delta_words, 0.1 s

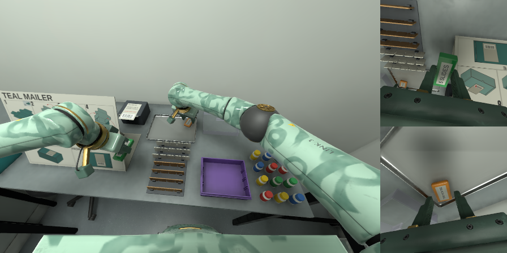R -8 493 463, 14 95 28, -90 0 45, 44. L -235 397 232, 6 95 29, -97 0 22, 31. Base. Head 0 50. Camera 531, 0 77 64, 100 0 0

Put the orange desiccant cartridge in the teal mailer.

R down 19 near 1 tipaway 0 L right 0 close 4 B500500500
